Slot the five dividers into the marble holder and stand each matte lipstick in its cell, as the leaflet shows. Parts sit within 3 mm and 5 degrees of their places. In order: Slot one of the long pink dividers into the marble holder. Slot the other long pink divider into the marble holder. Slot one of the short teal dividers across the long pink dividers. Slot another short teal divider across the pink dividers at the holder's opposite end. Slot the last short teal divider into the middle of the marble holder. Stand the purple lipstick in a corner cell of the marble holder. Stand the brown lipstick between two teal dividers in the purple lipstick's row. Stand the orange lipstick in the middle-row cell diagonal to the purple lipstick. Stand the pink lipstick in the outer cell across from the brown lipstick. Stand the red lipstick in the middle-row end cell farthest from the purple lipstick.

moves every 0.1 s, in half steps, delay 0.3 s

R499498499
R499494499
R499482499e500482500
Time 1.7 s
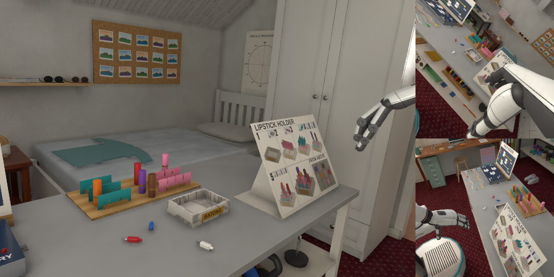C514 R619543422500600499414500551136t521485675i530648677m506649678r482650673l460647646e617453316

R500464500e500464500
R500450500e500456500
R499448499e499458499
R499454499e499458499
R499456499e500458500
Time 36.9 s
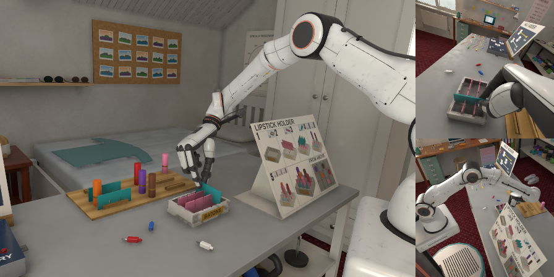C514 R501589464516593468418495443000t522556676i525574679m509564589r486561579l469559572e565480434

R500510500497500497500
R500510500500500497500
R500510500500500497500
R500510500
R501508499
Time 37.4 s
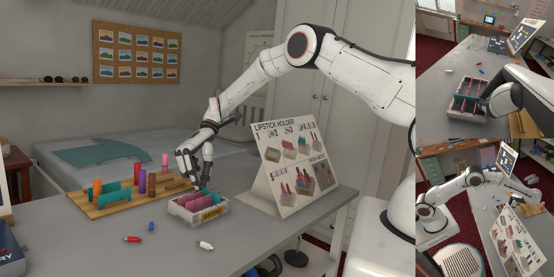C514 R500593465519591464418495443000t522556676i525574679m509564589r486561579l469559572e563486437

R501504499
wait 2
Rt502508497i500492497
Rt500501500i500499500
Rt500499500i500501500
Rt500498500i501501500
Rt500498500i500502500
Rt500498500i500502500
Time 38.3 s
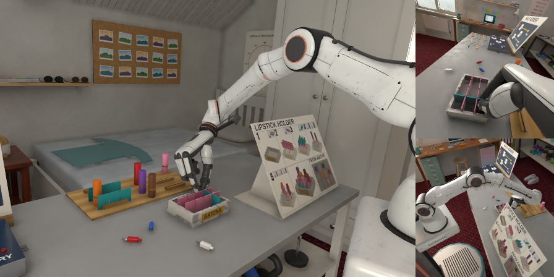C514 R500595465520591464418496443000t522555676i524575679m509564589r486561579l469559572e562488437

Rt500498500i499503500
Rt500499500i499503500m500499502r500499502l500499502
Rt500501500m500501505
Rt500501500i499502499m500499507r500497509l501497507
Rm500498511r500498506l501498505
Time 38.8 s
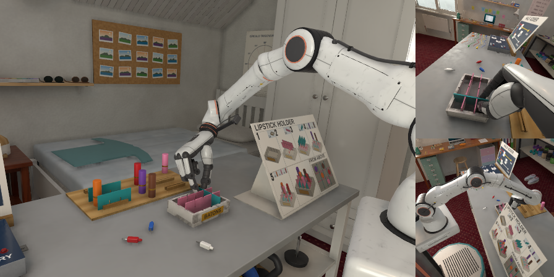C514 R500595465520591464418496443000t522552676i524578679m509564589r486561579l469559572e562488437

Rt499500500l501498508
Rm500501505r500500503
Rm500500503l501499505
Rm500500503r500500503
Rr500500503
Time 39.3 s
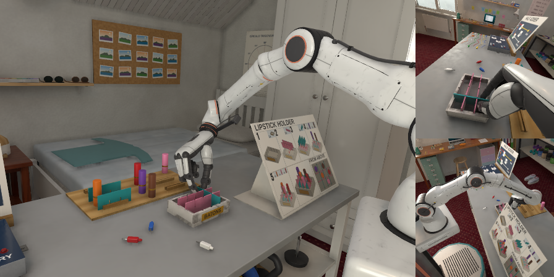C514 R500595465520591464418496443000t522553676i523580678m509562599r486558587l469556578e562488437

Rm499500502r500500503
R500498497r500500503
Rr500499502
hold
hold
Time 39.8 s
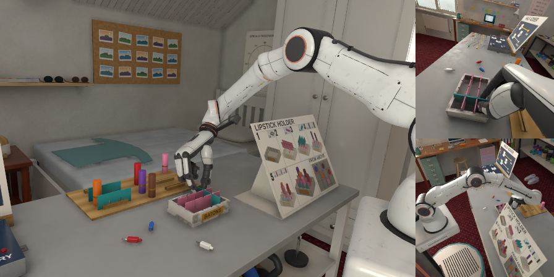C514 R500595465520591464418496443000t521553676i523581678m509562605r486558592l470555584e562488437

R501494499
R501488499
R501482499
R501480499
R501480499
R501480499
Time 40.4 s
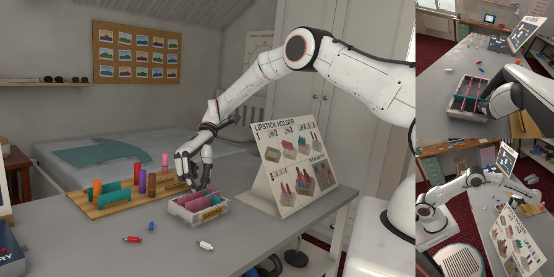C514 R500594465520591464418496443000t521553676i523581678m508562605r486557594l470555584e562487437

R501486499
hold
hold
R501484499
R501468499
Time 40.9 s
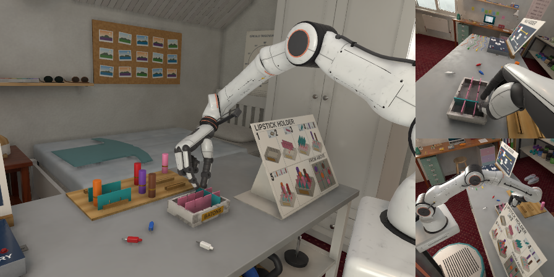C514 R500590465520591464418496443000t521553676i523581678m508562605r486557594l470555584e563484436

R499450499500502500500
R491446498501506501500t500496500i499503500
R463458496507522501500
R433478493511542499500
R415492493517552499500
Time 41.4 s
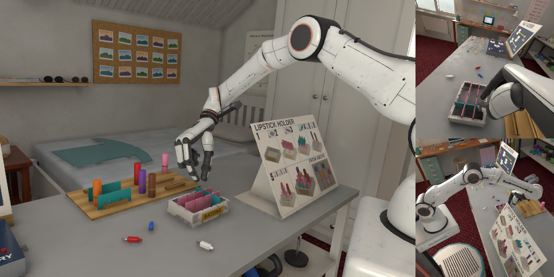C514 R500584465520591464417496444000t521553676i523581678m508562605r486557594l470555584e564481435

R408494494518556501500
R409496493520556502500
R409496493521558503500
R408496492521558503500
R410496491521556503500
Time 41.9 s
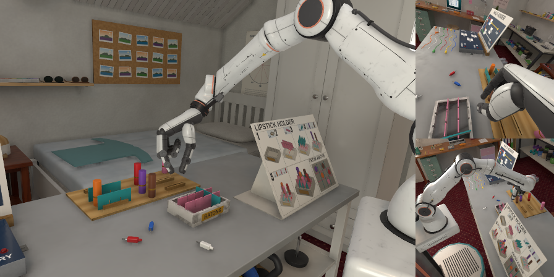C514 R479578464508595469402502482003t521549676i522583678m508563606r486557594l470555584e564470426

R423498492518548501500
R436498493516540501500
R442496496516536501500
R450496495514530502500
R456496495511526502500
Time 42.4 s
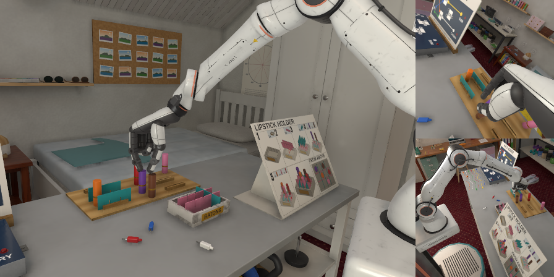C514 R456579463497599483405503530003t521549676i522583678m508563606r486557594l470555584e559462413

R463498496510522501500
R463498496510520501500
R467498494509518502500
R469500496507518501500
R466500496508520500500
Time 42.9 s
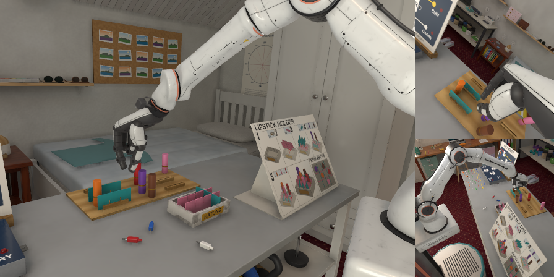C514 R443578462494600493415499553003t521549676i522583678m508563606r486557594l470555584e554462406

R464500495508522500500
R463498496508522500500
R464498497508522500500
R469502499508518500500
R479510500507514501500
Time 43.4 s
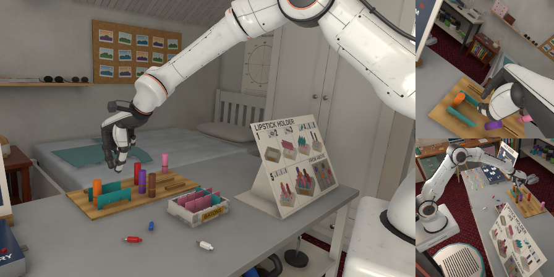C514 R434578461494600501427495568003t521549676i522583678m508563606r486557594l470555584e548466402

R487512499504508501500
hold
hold
hold
hold
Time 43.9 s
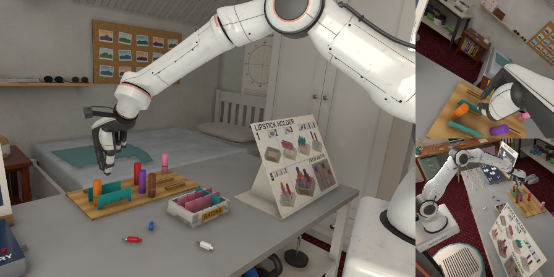C514 R427580461494600506436491576003t521549676i522583678m508563606r486557594l470555584e541472399

hold
hold
R504500501
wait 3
R503510500
R503522503
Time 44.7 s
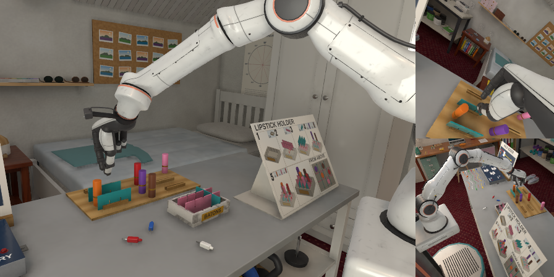C514 R428581461494600506436491576003t521549676i522583678m508563606r486557594l470555584e541472399

R504540504501500499500
R504546504
R504542501
R504530501t500503500i500499500
R504524501t500505500i500497500
R503522500
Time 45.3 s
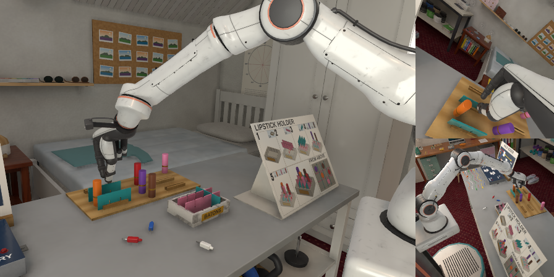C514 R428587462495600507436491576003t521549676i522583678m508563606r486557594l470555584e539476400

R503512500t500504500i500497500
Rt500504500i500497500
Rt500504500i500497500
Rt500504500i500496500
Rt500499500i500501500
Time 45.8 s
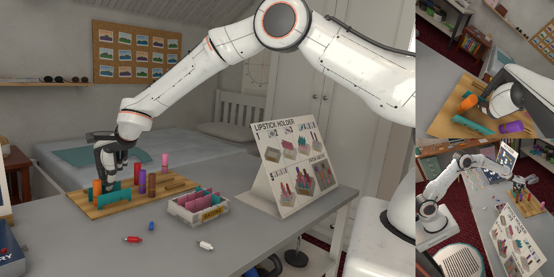C514 R428595462495600507436491576000t521554676i523580678m508562605r486557594l470555584e537479401

Rt501505498i501495498m500499499r499500499l500501499
R500496500t501511496i502490496m501500495r500500496l501501497
R500482500t501514495i502486495l501501496
R503466500m500500495r500500496
R503444500m500500496r500500496l501501496
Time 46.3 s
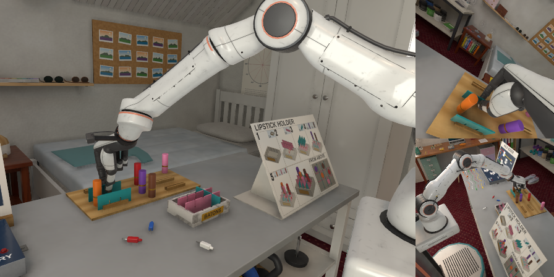C514 R428595462495600507436491576000t521556676i523578678m508562605r486557594l470555584e537479401

R504428498500502500500m500500496r500500496
R514414497500510500500m500500496r500501496l500501497
R531412493499520499500m500500496r500501496l500501497
R555436485500536497500m500500496r499501496l500501497
R577470478501552496500m500500496r499501496l500501497
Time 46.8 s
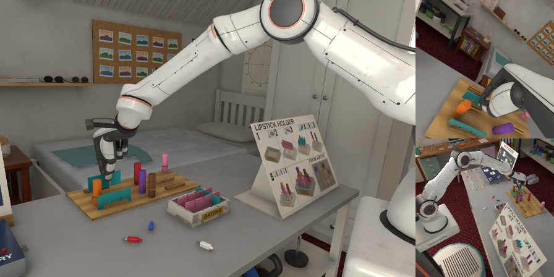C514 R428587462494600507436491576000t521558676i523576677m509562598r486557588l470557579e540473400

R587494476501560496500m500500496l500501497
R588498478500562494500m500501496r500502498
R591500477501562493500
R591500477501562493500
R591502477500564492500t502512496r499502499
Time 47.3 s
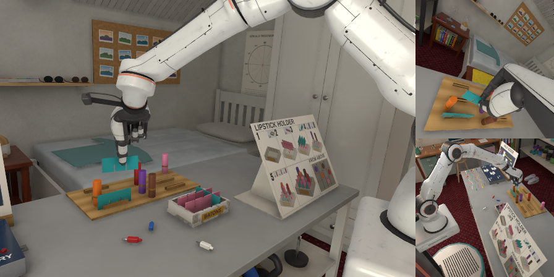C514 R444571458497600509468491594000t521558676i523576677m509563592r486558581l469559574e547462392

R592502479500564492500
R592502479500562492500
R592500479498562493500
R591500480498564493500
R588504480501562493500
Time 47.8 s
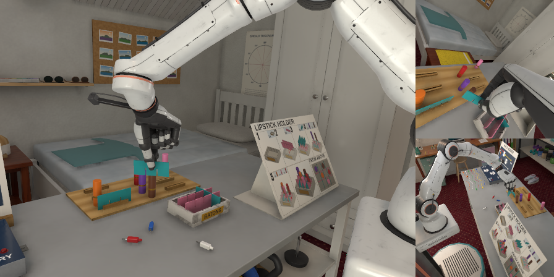C514 R468571452506599508525490596000t521558676i523576677m509564589r486561580l469559572e547460388

R571520484501550493500
R555538488500536494500
R532544494498520496500
R515538498
R504520501499502499500
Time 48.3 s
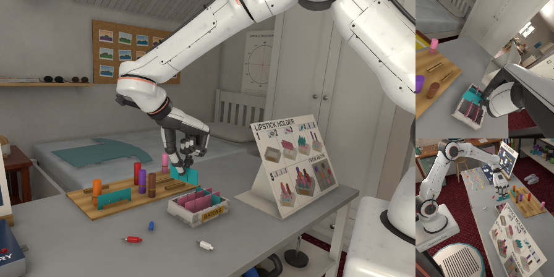C514 R491573447512599504571489570000t521558676i523576677m509564589r485561580l469559572e548460390

R503506500
hold
hold
hold
R504500498
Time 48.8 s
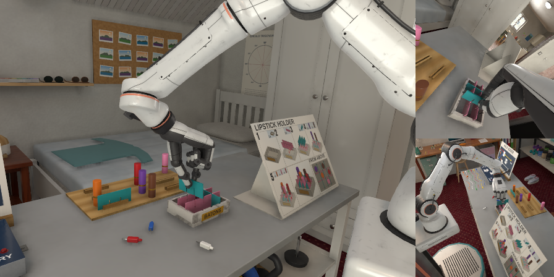C514 R495581446514599502577488563000t521558676i523576677m509564589r485561580l469559572e545464392

R507502498499498501500
R507502498497496503500
R507502498499498504500
R506502500
R503502500
R503504500
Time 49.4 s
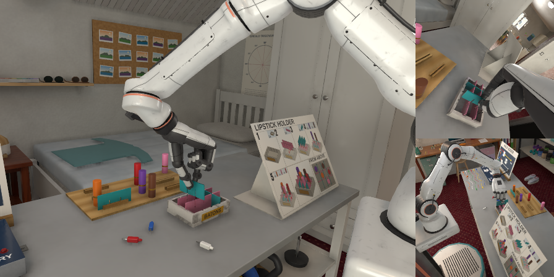C514 R495581445513599501576490564000t521558676i523576677m509564589r485561580l469559572e546463391

R503508500
R503510500
R501510499
R501510499
R503510500
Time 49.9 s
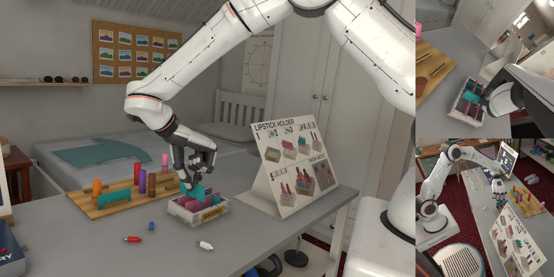C514 R496583445512599501576490564000t521558676i523576677m509564589r485561580l469559572e546463392

R503510500
R503508500
R503508500
R503508500
R501506501
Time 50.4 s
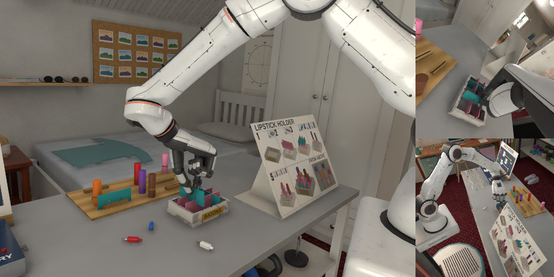C514 R496586445512599501576490564000t522558676i523576677m509564589r485561580l469559572e545464392

R500502503
R500502503
R501506501
R504508498
R506508497502498504500
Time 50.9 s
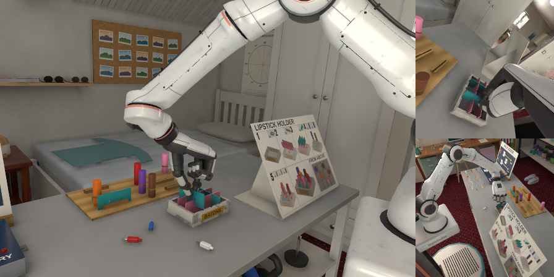C514 R495588446512599501576490564000t521558676i523576677m509564589r485561580l469559572e544465392

R506510497503498506500
R506508497506500505500
R504508496504502504500
R503508497504500504500
R504510498503500503500
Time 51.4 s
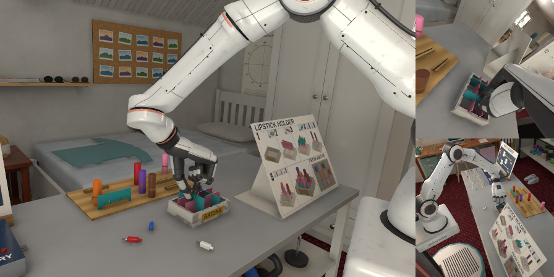C514 R496591445509600503576491565000t522558676i523576677m509564589r485561580l469559572e544465392

R504510498
R503510500
R503508500
R503504500
hold
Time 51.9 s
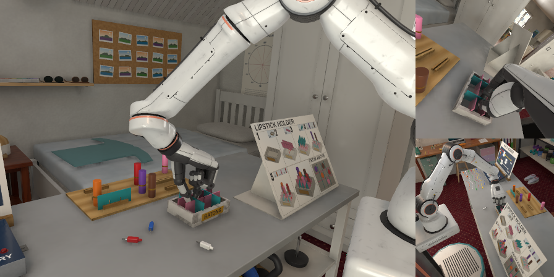C514 R496594445507600506576491564000t522558676i523576677m509564589r485561580l469559572e544465391

hold
Rt501506498i501494498
Rt500499500i500499500
Ri500501500
Rt500499500i500502500
hold
R503500500
R503492500
R503476500
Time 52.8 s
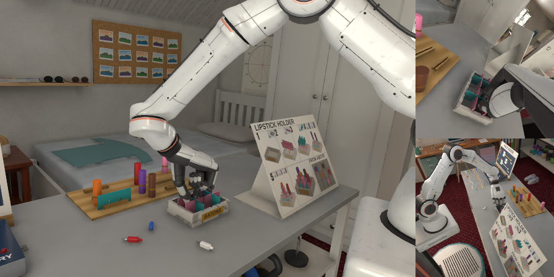C514 R496595445507600506576491564000t522556676i523577678m509564589r485561580l469559572e543466392

R503456500
R501440501r501500500l499500500
R490436502500490500500t500496500i499503500
R470444503500474500500
R448462504500458500500t500496500m500500501r500500501l500500501
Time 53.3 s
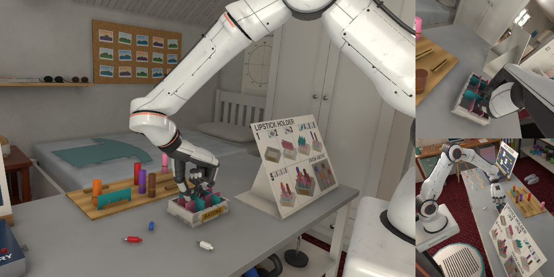C514 R496590445507600506576491564000t522555676i523579678m509564589r485561580l469559572e545463391

R434482504500448500500t500497500i500502500m500500503r500498506l501498505
R428494508501442501500i500502500m500498510r499498505l501499504
R428498508501440501500t500498500i500502500m500499506r499498509l502498507
R427498506500440503500i499502501m500499510l501500505
R427498506500440503500m499500508r500499507
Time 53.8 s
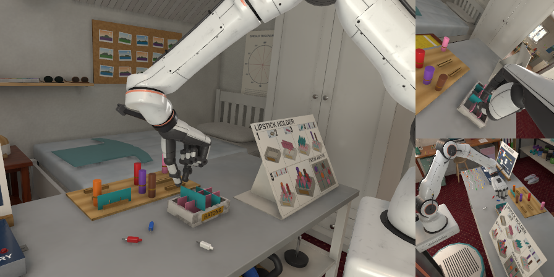C514 R486579446506600507555491583000t521551676i523581678m509564590r486560582l468558574e549458387

R428498508502440504500r500500503l500500502
R428498508502438504500r500500502l500500502
R428498508500438503500m500500501r500500502
R428498508499440504500l501499502
R427500509499440504500r500499501
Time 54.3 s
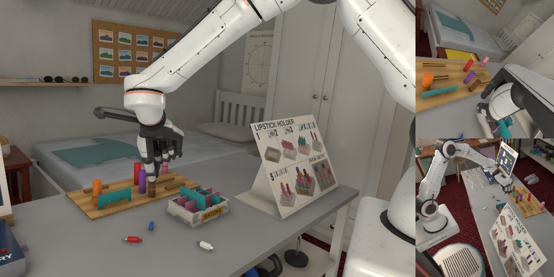C514 R466578448502600509503491600003t521549676i522584679m509562604r486558592l469557581e550457386

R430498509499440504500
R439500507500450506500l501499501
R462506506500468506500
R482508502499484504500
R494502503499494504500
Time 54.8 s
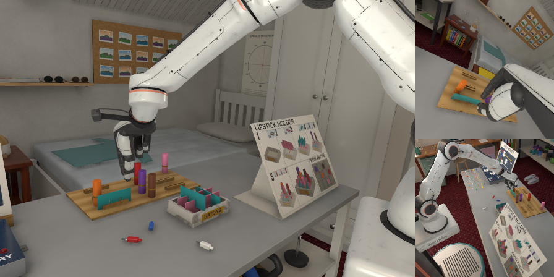C514 R445579449497600508449492586003t521549676i522584679m509562605r486557594l470556584e549459391

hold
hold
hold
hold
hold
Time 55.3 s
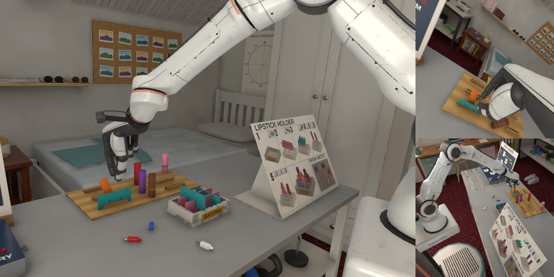C514 R439580450494600507436491576003t521549676i522584679m509562605r486557594l470555585e548461393

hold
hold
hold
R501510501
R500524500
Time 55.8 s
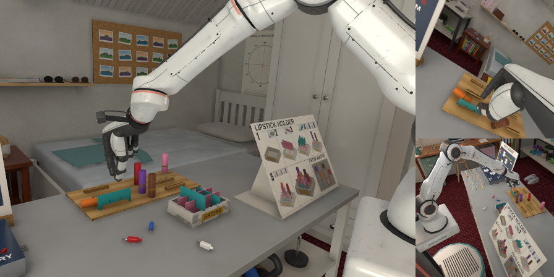C514 R439580450494600507436491577003t521549676i522584679m509562605r486557594l470555585e548461393

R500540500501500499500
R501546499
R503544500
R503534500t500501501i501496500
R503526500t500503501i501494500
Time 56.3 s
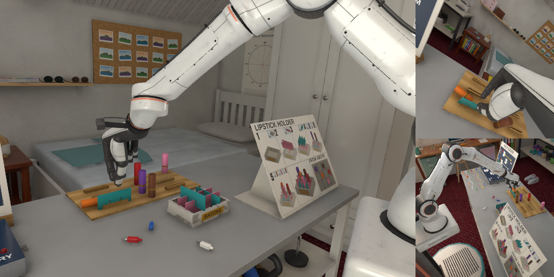C514 R439585450494600507436491577003t521549676i522584679m509562605r486557594l470555585e546463394

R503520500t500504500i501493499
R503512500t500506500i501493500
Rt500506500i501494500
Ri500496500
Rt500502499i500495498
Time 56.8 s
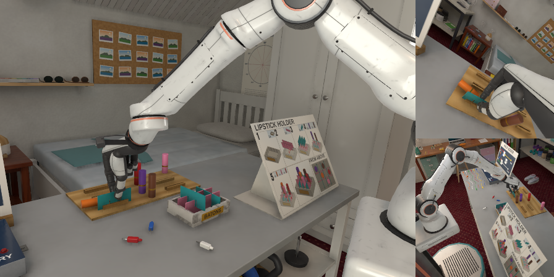C514 R439595450495600507436491576000t522552677i523579679m509562605r486557594l470555585e543468395

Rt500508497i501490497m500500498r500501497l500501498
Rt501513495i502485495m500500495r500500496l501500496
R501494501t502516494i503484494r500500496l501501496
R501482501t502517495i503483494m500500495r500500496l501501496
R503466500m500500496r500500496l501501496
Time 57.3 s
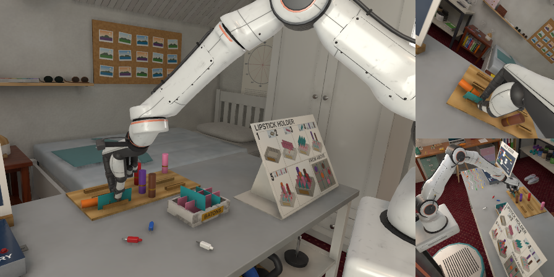C514 R439595450495600507436491576000t521554677i523575679m509562605r486557594l470555585e542468395

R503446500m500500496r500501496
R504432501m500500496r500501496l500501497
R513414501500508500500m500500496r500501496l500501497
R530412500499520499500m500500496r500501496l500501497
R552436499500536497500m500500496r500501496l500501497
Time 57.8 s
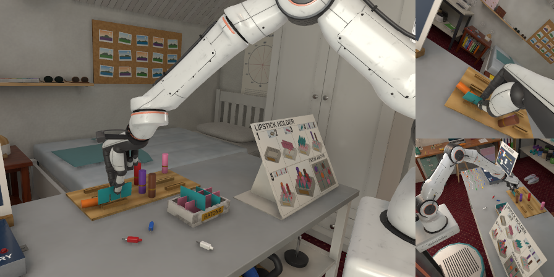C514 R439589450494600507436491577000t521556677i523575679m509562597r486557587l470557578e545465394

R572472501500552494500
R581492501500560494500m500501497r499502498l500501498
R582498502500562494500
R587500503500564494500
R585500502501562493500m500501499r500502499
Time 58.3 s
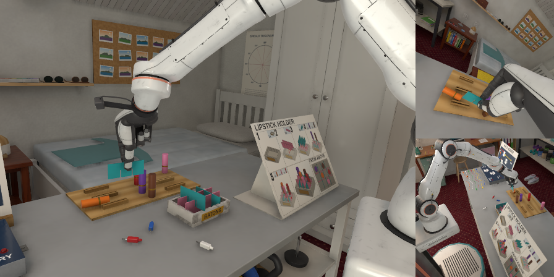C514 R450572451497600508458491590000t521556677i523575679m509562591r486558581l469559573e553455389

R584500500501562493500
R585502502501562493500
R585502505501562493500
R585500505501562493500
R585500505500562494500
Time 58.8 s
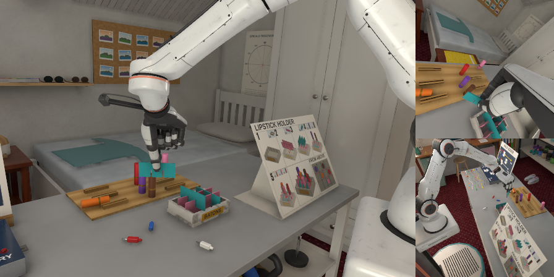C514 R472571451504600508513492599000t521556677i523575679m509564589r486561580l469559572e553454387

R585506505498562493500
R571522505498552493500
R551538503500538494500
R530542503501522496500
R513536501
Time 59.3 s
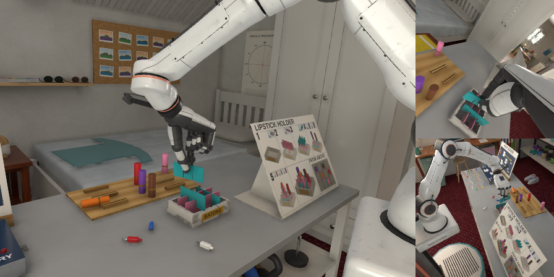C514 R494571452511599504564490576000t521556677i523575679m509564589r486561580l469559572e552456390

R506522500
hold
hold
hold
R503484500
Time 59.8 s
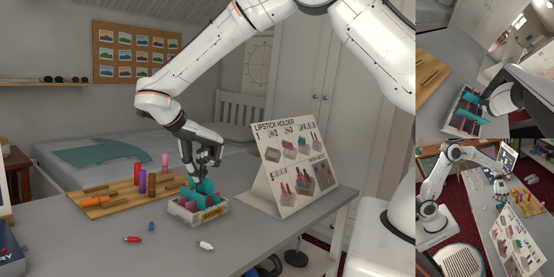C514 R501581452514599502577488563000t521556677i523575679m509564589r486561580l469559572e548461394

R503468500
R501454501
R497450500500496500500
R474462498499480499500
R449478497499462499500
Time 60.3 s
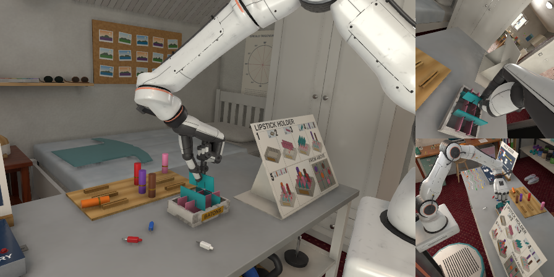C514 R501576452514599502577488563000t521556677i523575679m509564589r486561580l469559572e550460394

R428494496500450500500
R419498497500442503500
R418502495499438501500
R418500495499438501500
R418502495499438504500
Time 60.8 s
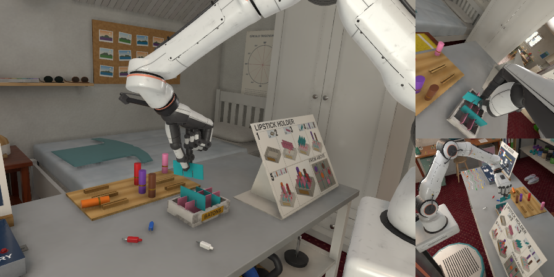C514 R489570452514599505554489583000t521556677i523575679m509564589r486561580l469559572e551457390

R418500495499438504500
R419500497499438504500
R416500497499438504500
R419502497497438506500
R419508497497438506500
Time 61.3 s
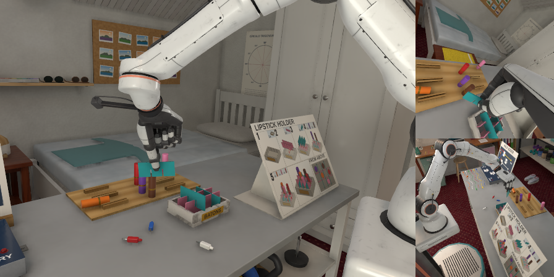C514 R466571451510599509500491600000t521556677i523575679m509564589r486561580l469559572e550457387

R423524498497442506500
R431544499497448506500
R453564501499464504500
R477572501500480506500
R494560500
